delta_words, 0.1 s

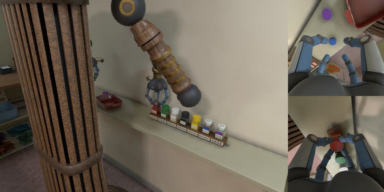R 90 558 1214, -1 100 -1, 98 0 -19, 40, tips 0 -29 178, 32 -4 178, 6 30 178, -27 4 177. L -444 496 1569, 1 100 0, 77 0 -64, 75, tips 0 47 179, 47 0 179, 0 -47 179, -47 0 179. Base. Camera 1531, 0 39 92, 100 -1 0

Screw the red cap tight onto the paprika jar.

R right 1 down 2 away 1 cw 8 tipright 1 close 15t500516492i473507486m490476487r520493489 L away 1t500500500i500500500m500500500r500500500 B500500500
